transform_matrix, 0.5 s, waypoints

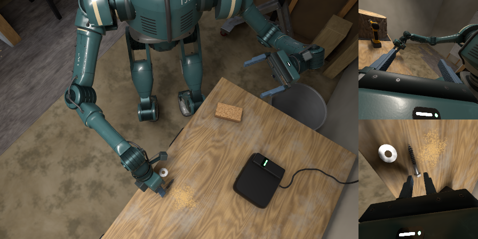R 635 -120 43, 41 27 -87, 63 61 48, 28. L 373 249 297, 19 -98 -7, -98 -19 4, 110. Camera 739 -71 954, -38 7 -92, 17 99 1
right matrix: -0.660 0.630 0.410 0.635 0.747 0.607 0.270 -0.120 -0.079 0.485 -0.871 0.043; gripper: 0.028
left matrix: 0.055 -0.981 0.188 0.373 -0.060 -0.191 -0.980 0.249 0.997 0.043 -0.070 0.297; gripper: 0.110

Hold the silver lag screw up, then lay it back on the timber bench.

right matrix: -0.683 0.605 0.409 0.644 0.725 0.627 0.284 -0.120 -0.085 0.490 -0.867 0.020
